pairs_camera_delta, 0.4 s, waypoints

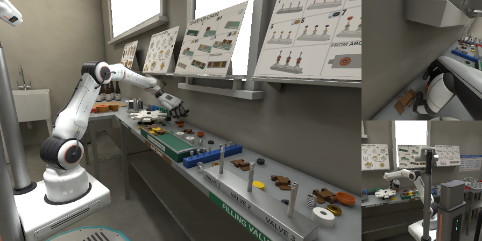R -5 -24 1306, 29 78 55, 80 12 -59, 27, tips 23 33 155, 23 101 156, 9 62 106, -14 57 93, -31 55 85. Base. Camera 364, 1 -97 -25

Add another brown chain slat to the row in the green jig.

position x=-6 y=+30 z=+64 rotation rx=-2.2 ry=+5.5 rz=+6.9 thumb thumb_x=+0 thumb_y=+0 thumb_z=+0 index index_x=+0 index_y=+0 index_z=+0 middle middle_x=+0 middle_y=+0 middle_z=+0 ring ring_x=+0 ring_y=+0 ring_z=+0 little little_x=+1 little_y=+0 little_z=+0 | base forward=+0 left=+0 turn_left=+0.0
